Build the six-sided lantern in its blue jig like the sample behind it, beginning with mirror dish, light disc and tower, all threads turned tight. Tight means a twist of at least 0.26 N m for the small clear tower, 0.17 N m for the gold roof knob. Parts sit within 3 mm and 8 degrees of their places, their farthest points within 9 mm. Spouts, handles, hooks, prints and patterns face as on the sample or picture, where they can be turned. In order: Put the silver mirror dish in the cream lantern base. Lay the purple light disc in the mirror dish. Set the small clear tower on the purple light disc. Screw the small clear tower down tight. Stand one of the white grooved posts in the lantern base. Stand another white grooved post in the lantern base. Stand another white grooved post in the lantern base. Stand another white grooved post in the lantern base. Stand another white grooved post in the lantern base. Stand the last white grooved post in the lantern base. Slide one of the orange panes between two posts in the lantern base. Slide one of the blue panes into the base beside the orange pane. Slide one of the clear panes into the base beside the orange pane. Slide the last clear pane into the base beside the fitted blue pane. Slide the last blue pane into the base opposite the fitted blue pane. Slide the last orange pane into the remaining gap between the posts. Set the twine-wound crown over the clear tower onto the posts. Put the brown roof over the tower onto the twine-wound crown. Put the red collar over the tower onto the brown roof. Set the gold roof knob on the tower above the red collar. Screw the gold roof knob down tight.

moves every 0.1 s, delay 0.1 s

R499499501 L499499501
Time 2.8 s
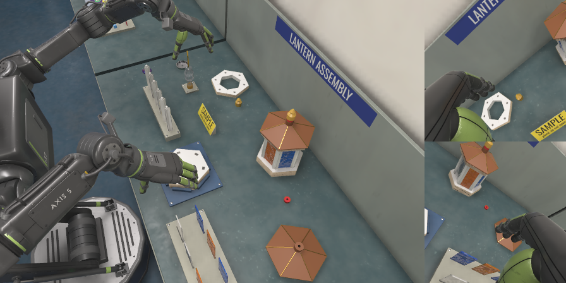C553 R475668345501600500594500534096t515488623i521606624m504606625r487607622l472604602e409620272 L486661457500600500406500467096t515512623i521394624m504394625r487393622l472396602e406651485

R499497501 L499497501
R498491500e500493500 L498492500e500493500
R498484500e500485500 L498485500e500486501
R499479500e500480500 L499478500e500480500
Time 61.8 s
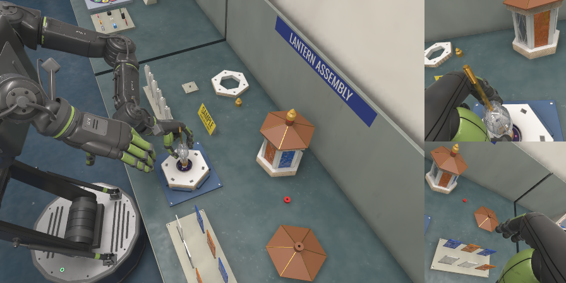C553 R456634339500600500599500511096t515488623i521606624m504606625r487607622l472604602e375585284 L477710398529593477438499421040t515481624i524426625m507425625r491460566l479461559e426667462

L498498498500456500500e504482449
L498498499501465500500e502481457
L498498500501476500500e501483469
L498498501500488500500
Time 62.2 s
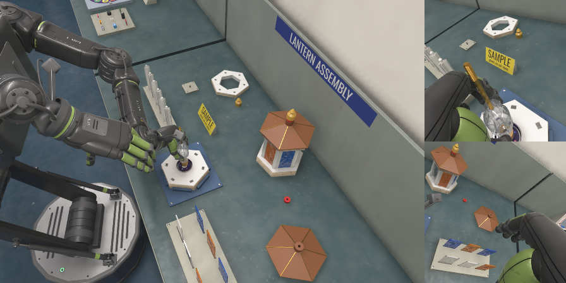C553 R456634339500600500599500511096t515488623i521606624m504606625r487607622l472604602e375585284 L477710397536593499497500400040t515481624i524426625m507425625r491460566l479461559e427660441

hold
hold
hold
L499500501500501500500t500495500i500505500m500504500
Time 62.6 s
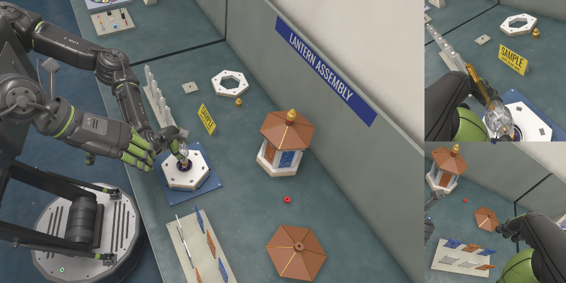C553 R456634339500600500599500511096t515488623i521606624m504606625r487607622l472604602e375585284 L477710398536593503508500400040t515481624i524426625m507425625r491460566l479461559e427658437

hold
L499499501499501500500i500505500m500504500
L499499501499503500500t500501500i500501500m500499500
L499499501500512500500t501487497i499507498m499505498r500500499l500500499
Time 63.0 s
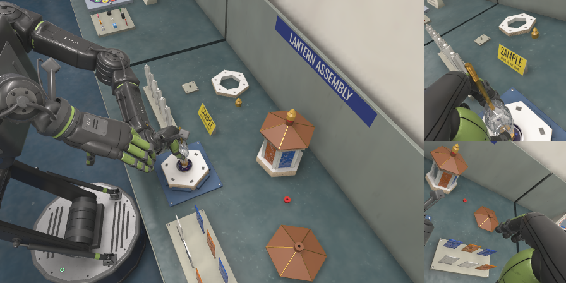C553 R456634339500600500599500511096t515488623i521606624m504606625r487607622l472604602e375585284 L477710398536593502507499400033t515477624i524430626m507429625r491460566l479461559e427659438

L499499502500523500500t502473492i498513496m499511496r500500497l501500497
L500499503500535500500t503469489i498517495m499514495e507492540
L500499504500542500500t503472490m500512496r500500497l501499497
L500499504500546500500t503473491r499500497e500497553
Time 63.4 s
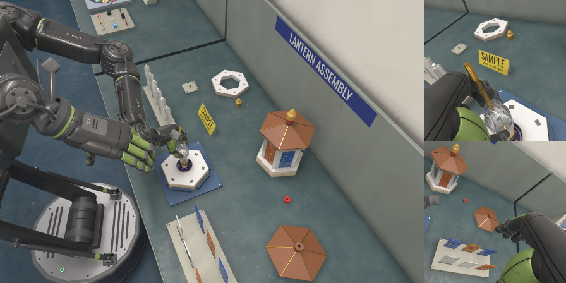C553 R456634339500600500599500511096t515488623i521606624m504606625r487607622l472604602e375585284 L477711398535593490474500403028t515474624i524430625m506431624r491460563l479461557e429657449

L500499504500546500500t502476492i498515496m500511497l500500498
L501499504500546500500t502479494i498513497m500510498r500500497l500500498
L501499503500546501500t501482495i499512498m500508498l500500498e492485547
L501499502500546501500t501484496i499510498m500506498r500499497l500499498
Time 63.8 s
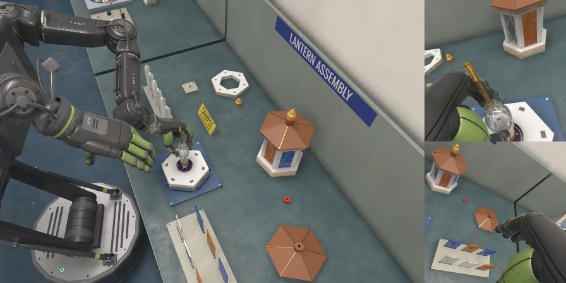C553 R456634339500600500599500511096t515488623i521606624m504606625r487607622l472604602e375585284 L477710398520593470418500443028t515474624i524430625m506431624r490460560l479460554e428655472

L501500501499545500500t500487497i499509498m500505498l500499498e491483534
L501500501499542500500t500489498i499508498m500504499
L501500500500539501500t500491498i499507498m500504499r500499499l500499499
L500500500500534501500i499508498
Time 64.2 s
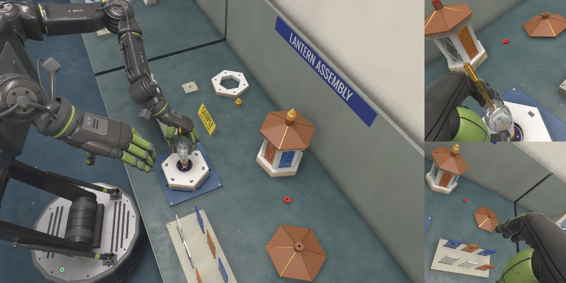C553 R456634339500600500599500511096t515488623i521606624m504606625r487607622l472604602e375586284 L477710399497593464400500507029t515474624i524430626m506430625r490459557l478459552e425647487

L500500500499527501500t500492498r500499499
L500500500499523501500t500490497i499510498m500506498r499499499
L501500500500522500500t501488497r499498499
L501500499500523500500t501485496i499511497m500507498
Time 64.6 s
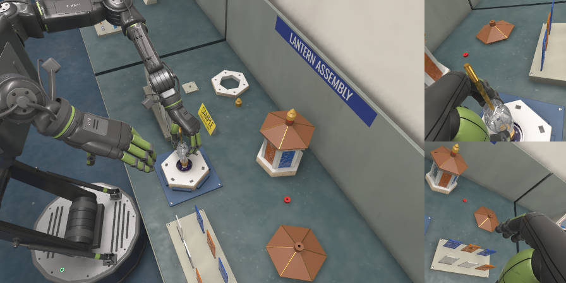C553 R456634339500600500599500511096t515488623i521606624m504606625r487607622l472604602e374586284 L477710399482593469413499549030t515474624i524430625m506430625r490458556l478458551e426640488

L500499499500526500500t501483495m500507498e498538490
L500499499500529500500e499544481
L500500499499530500500
L499499499499530500500t502484496i498510498
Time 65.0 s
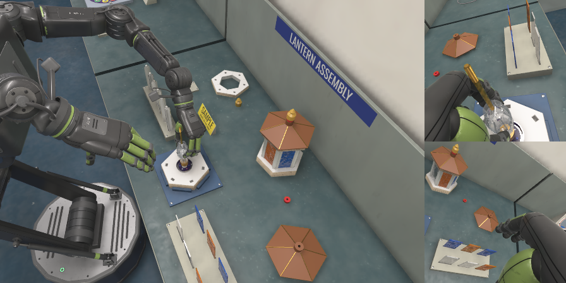C553 R456634339500600500599500511096t515488623i521606624m504606625r487607622l472604602e374585284 L478710398472593478437499578029t514475624i524431625m506431624r490457556l478458551e425653483

L499499499500525500500t502485496
L498499499500514500500t502488497i499509498m500505499
Lt502485497i499509498m500506499
L498499501500501499500t502483496i499509498
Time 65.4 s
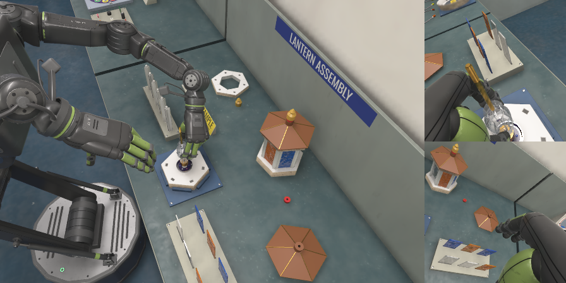C553 R456634339500600500599500511096t515488623i521606624m504606625r487607622l472604602e374585284 L478710398465593488467500594029t514475624i524431625m506431624r490457556l478458551e428656471

Lt502482495i499510498m500506498
Lt502484496i499510498
Lt501489498i499506499m500504499
Lt500498500i500502500m500501500
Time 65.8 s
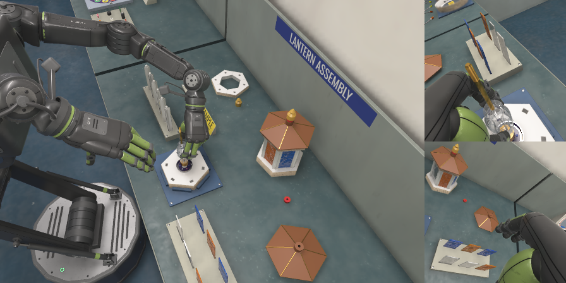C553 R456634339500600500599500511096t515488623i521606624m504606625r487607622l472604602e374585284 L478710398466593488468501595029t514475624i524431626m506431625r490457556l478458551e428656471

L498500501501496500500t500502500i500498500m500498500
L498500502501486500500t500503500i500496500m500496500
L498500502501476499500t501503500i500495500m500496500
L497499503500471499500
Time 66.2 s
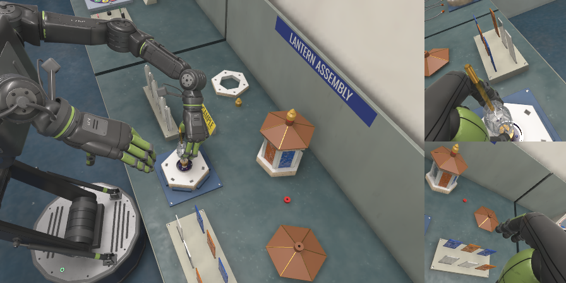C553 R456634339500600500599500511096t515488623i521606624m504606625r487607622l472604602e374585284 L478711398467593484455499589035t514478624i524428626m506428625r490457556l478458551e427657474

L497498503500469499500t501502500r500502502l500501502
L498499502500469500500m500499500r500501504l501502503
L498499500499471500500r500502507l501502505e496491514
L497499500499472500500t500501500
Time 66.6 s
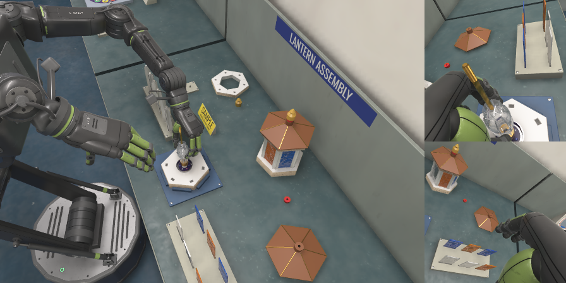C553 R456634339500600500599500511096t515488623i521606624m504606625r487607622l472604602e374585284 L477711399478593472420499560040t515480624i524425626m506426625r490458559l478460554e424652487

L496499501500471500500r500500504e496505505
L497498501500468500500r500500502l500500502
L498499501500464500500r500500502
L498499501500461500500l500500502
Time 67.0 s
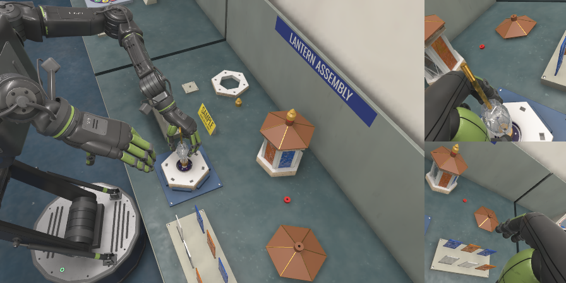C553 R456634339500600500599500511096t515488623i521606624m504606625r487607622l472604602e375585284 L476711398492593465402499519040t515481624i524425626m506426625r490459564l478461557e422654490

L498499500500457499500r500500502e506518473
L498499499500454499500r500501501l501500501
L497498499500453500500l501500501
L497499499501453500500e508513448
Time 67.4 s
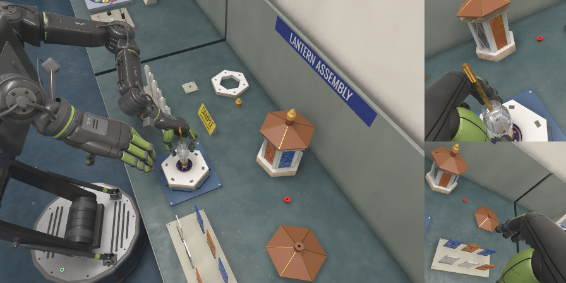C553 R456634339500600500599500511096t515488623i521606624m504606625r487607622l472604602e375585284 L477710398516593467411499455040t515481624i524425626m506426625r490460566l479461559e424663479

L497499498501453500500
L497500498501453500500e505501443
L497500498501453501500e506488443
L498498498501457500500e504482448
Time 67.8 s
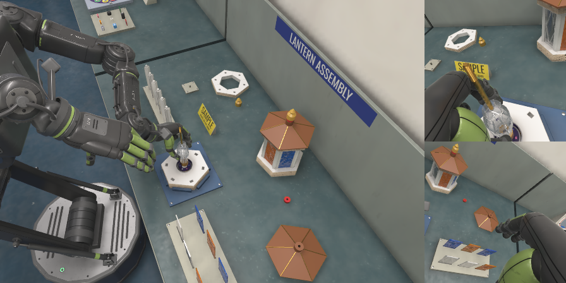C553 R456634339500600500599500511096t515488623i521606624m504606625r487607622l472604602e375585284 L477711398533593485461499408040t515481624i524425626m506426625r490460566l479461559e426667456

L498498499500464500500e502480457
L498499500500475500500e501482470
L499498501500489500500
hold
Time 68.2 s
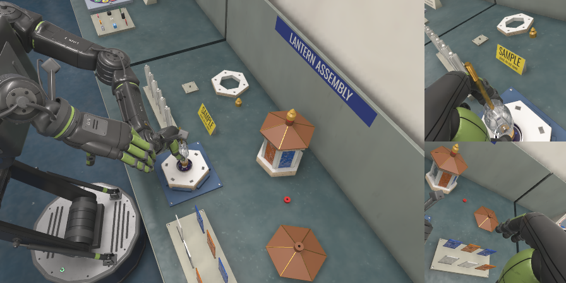C553 R456634339500600500599500511096t515488623i521606624m504606625r487607622l472604602e375585284 L477711397536593502507500400040t515481624i524425626m506426625r490460566l479461559e427659438

hold
hold
Lt500495500i500507499m500504500
hold
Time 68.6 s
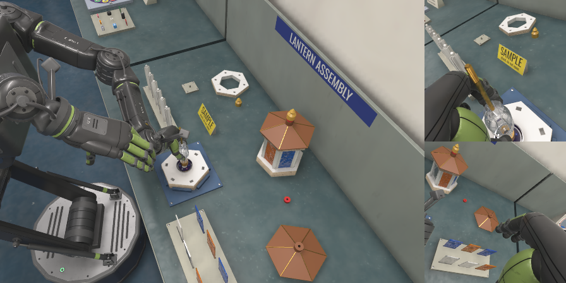C553 R456634339500600500599500511096t515488623i521606624m504606625r487607622l472604602e375585284 L477710398536593502507500400040t515481624i524425626m506426625r490460566l479461559e427658438

Lm500504500
L499499501500503500500i499501500m500501500
L499499501500514500500t501488497i499506498m500505498r500499498l500500498
L499499502499527500500t502477493i498512497m500510496r500500497
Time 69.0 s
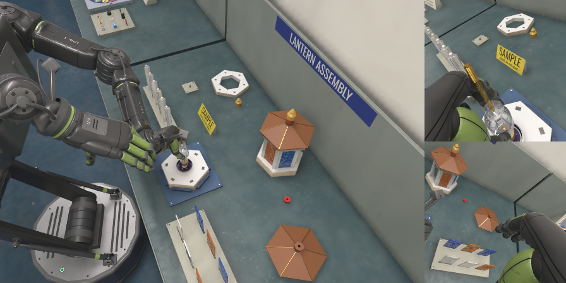C553 R456634339500600500599500511096t515488623i521606624m504606625r487607622l472604602e375585284 L477710398536593501502500400032t515477624i524430625m506429625r490460566l479461559e427658438

L499499504499539500500t502474491i498514496m500512495r500500497l501500497e507493546
L500499504500548500500i498515496m500513496r500500497e505487555
L500499504500552500500t502474491r500500497l501499498e501485558
L501499504500552500500r500500497l500500498e497482557
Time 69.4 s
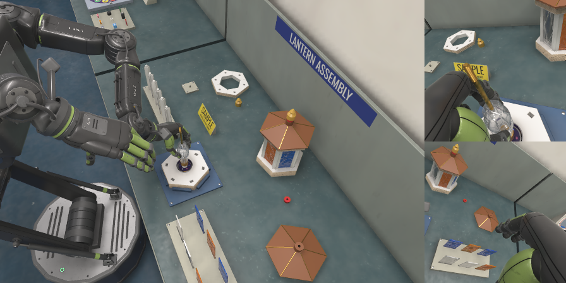C553 R456634339500600500599500511096t515488623i521606624m504606625r487607622l472604602e375585284 L477711398529593479443500418028t515474624i523431625m506430624r490460562l479461556e430656457

L501499503500552500500t502476493i499514497r500500497l500500498e492483555
L502499503500552501500t501479494i499512497m499510497l500500498
L502500502499551501500t501481495i499511498r500499497l500499498e489481540
L501500501499548501500t500485496i499508498m499507498l500499498
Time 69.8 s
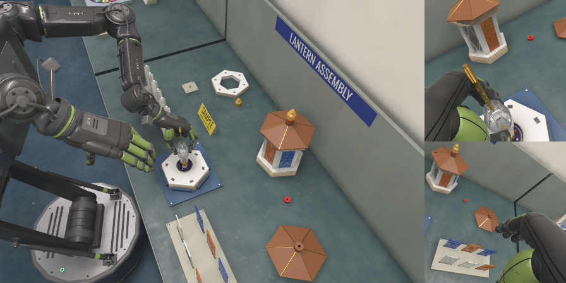C553 R456634339500600500599500511096t515488623i521606624m504606625r487607622l472604602e375585284 L477711398505594465402499483029t516474624i524431625m506430624r490460559l479460553e427648481

L501500500499538500500t500487496l500499498
L500500500499526500500t500488497m500507498r500499499e502478500
L500500500500520500500l500499499
L500500500500519500500t501484496i498510498m500509498r500498499
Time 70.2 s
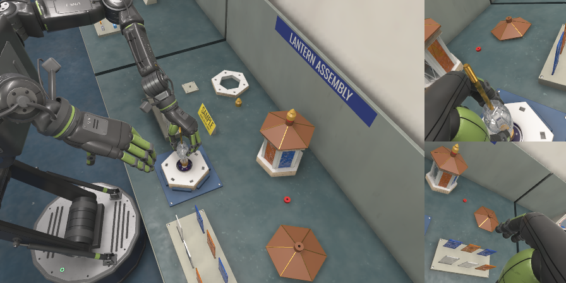C553 R456634339500600500599500511096t515488623i521606624m504606625r487607622l472604602e375585284 L477711399487593466406499534029t515474624i524431625m506430625r490459557l478459551e426639487

L500499500500519500500t501482495i498510498
L501500500500519500500e501514497
L501500500500521500500e498535500
L500500500500524500500e496542498
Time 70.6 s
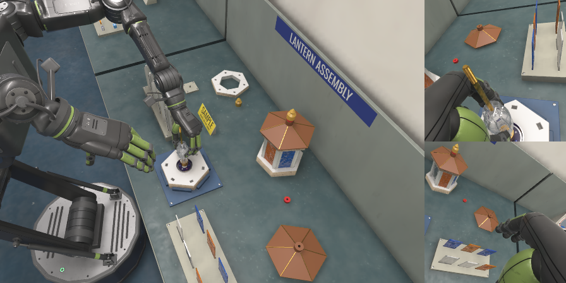C553 R455634339501600500599500511096t515488623i521606624m504606625r487607622l472604602e374585284 L477710398479593471419500559029t515475624i523432625m506431625r490457556l478458551e427637485

L500500500500525500500t501484496i499508498m500507498e498539489
L500500500500525500500e501532481
L500500499500527500500t500485496m500506498
L500500499500528500500
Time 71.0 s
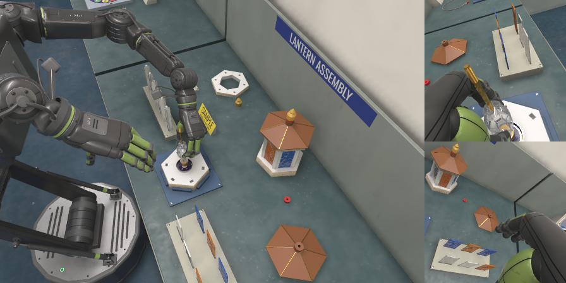C553 R456634339500600500599500511096t515488623i521606624m504606625r487607622l472604602e375585284 L478710398469593481446500584029t515475624i524431625m506431625r490457556l478458551e426653481

L499500500500520500500i499507498
hold
hold
Lt500483495i499508498m500506498
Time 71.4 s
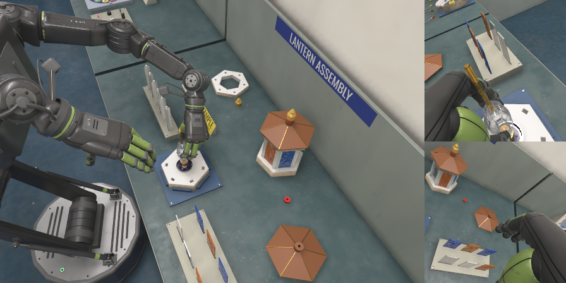C553 R456634339500600500599500511096t515488623i521606624m504606625r487607622l472604602e375585284 L478710398466593488467500594029t515475624i523432625m506431625r490457556l478458551e428655471

Lt500486497i500507499
Lt500495499i500503499m500502499
L499499501500498500500t500501500i500499500m500499500
L499499501500489500500t500503500i499497500m500497500
